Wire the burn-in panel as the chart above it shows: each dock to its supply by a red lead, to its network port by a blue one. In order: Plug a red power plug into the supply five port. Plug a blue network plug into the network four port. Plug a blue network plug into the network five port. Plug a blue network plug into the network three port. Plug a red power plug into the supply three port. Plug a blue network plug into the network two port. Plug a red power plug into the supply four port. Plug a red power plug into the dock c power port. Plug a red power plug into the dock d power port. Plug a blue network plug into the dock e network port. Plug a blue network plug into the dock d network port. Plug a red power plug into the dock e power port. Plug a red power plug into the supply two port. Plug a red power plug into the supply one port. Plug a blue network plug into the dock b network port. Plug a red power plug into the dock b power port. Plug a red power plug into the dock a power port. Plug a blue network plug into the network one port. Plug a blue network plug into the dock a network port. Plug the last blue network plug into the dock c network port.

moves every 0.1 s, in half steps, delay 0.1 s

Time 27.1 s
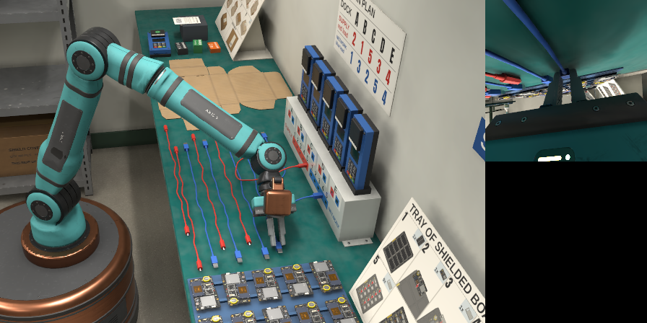C535 R529775545512567427599500517014

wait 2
R500488500500496500500
R501476502500488500500
R502464506500478500500
R504458514499468498500
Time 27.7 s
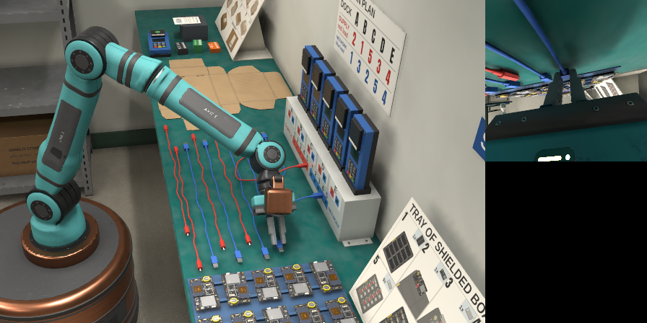C535 R529773545515567427598500521014

R513460523499462498500
R517468530499458498500
R519472533500456500500
R519474536500456500500
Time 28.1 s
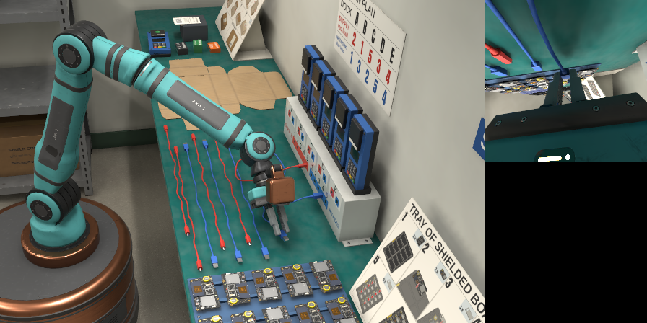C535 R532767549532567433590500543014

R519474536502456499500
R520476537502456499500
R520478537502456499500
R520480537500456500500
